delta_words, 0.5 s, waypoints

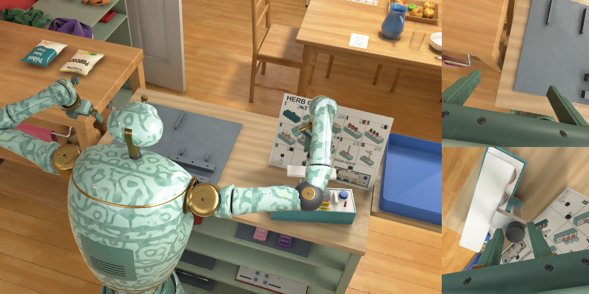R 341 1152 1101, -1 100 1, -56 -1 83, 39. L -492 1164 1292, 14 90 41, 95 -1 -31, 110. Base. Camera 1391, 1 72 70, 100 -2 0

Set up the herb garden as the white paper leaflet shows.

R near 1 tipaway 1 ccw 51 L right 0 B500500500
